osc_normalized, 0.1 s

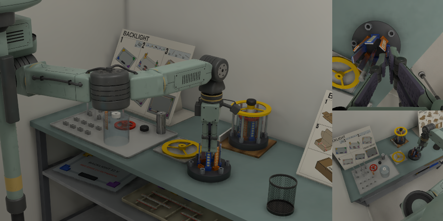R 620 -401 108, 1 -1 -100, -85 -53 0, 5. Camera -604 -1301 827, 70 61 -37, 67 -75 2

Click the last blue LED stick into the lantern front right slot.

[0.000, 0.000, 0.023, 0.000, 0.000, 0.000, 0.70]
